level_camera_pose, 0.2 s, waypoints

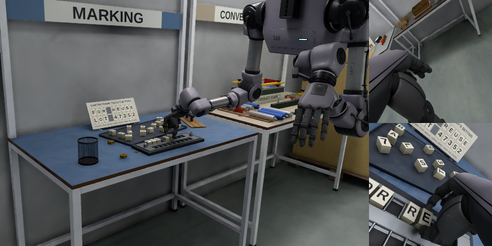R -41 464 1517, 0 100 0, -64 0 76, 13, tips 15 27 124, 22 66 125, 5 45 63, -12 42 56, -28 40 51. L 322 240 838, 0 100 0, 53 1 85, 96, tips 15 12 123, 26 -105 124, 5 -106 125, -16 -106 122, -40 -102 103. Base. Camera 501, 1 26 97, 100 -5 0
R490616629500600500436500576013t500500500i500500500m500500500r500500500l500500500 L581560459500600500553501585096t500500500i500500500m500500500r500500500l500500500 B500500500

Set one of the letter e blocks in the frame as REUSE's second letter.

R490617629500600500436500577000t502510498i499490497 L581560459500600500554500584096
